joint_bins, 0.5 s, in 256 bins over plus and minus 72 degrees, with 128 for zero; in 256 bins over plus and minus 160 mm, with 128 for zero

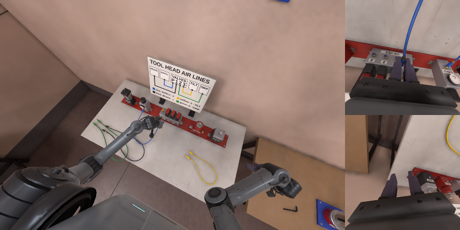R joints 18 -10 44 92 67 -94 -141, 425 -426 166, 35 22 -91, -53 85 0, 32. L joints -6 23 -16 100 -24 -62 47, 451 241 118, 40 0 -91, 1 100 0, 12. Torso joints 689. Base. Camera 214 25 949, 37 17 -91, 42 -91 0

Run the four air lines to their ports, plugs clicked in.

128 128 128 128 128 128 128 87 133 130 124 110 136 141 123 0 128 128 128 128
